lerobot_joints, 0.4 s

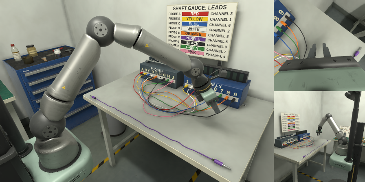R joints 14 36 -26 90 18 28 1, 593 -382 112, 35 -36 -86, -72 -69 0, 22. Torso joints 410. Base. Camera -68 -597 557, 60 64 -47, 70 -71 -7
{"j1.pos": 14.3, "j2.pos": 36.3, "j3.pos": -26.2, "j4.pos": 90.2, "j5.pos": 17.8, "j6.pos": 27.6, "j7.pos": 0.7, "grip.pos": 20, "t1.pos": 409.8, "forward.pos": 0.0, "left.pos": 0.0, "turn_left.pos": 0.0}

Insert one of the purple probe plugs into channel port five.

{"j1.pos": 8.3, "j2.pos": 36.6, "j3.pos": -38.3, "j4.pos": 95.1, "j5.pos": 17.6, "j6.pos": 27.8, "j7.pos": 13.8, "grip.pos": 20, "t1.pos": 410.2, "forward.pos": 0.2, "left.pos": 0.0, "turn_left.pos": 0.0}
